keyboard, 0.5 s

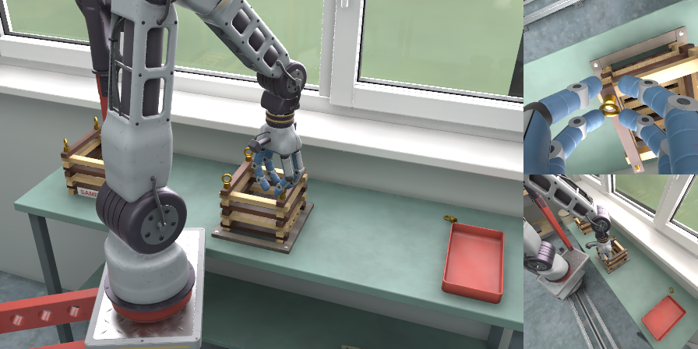R 33 692 1107, -2 100 -2, -78 -1 63, 14, tips 19 -15 147, 18 15 147, -18 15 147, -18 -15 146. Base. Camera 1584, 0 52 86, 100 0 0

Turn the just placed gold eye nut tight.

> d19 f13 s1 k5 q63 x1
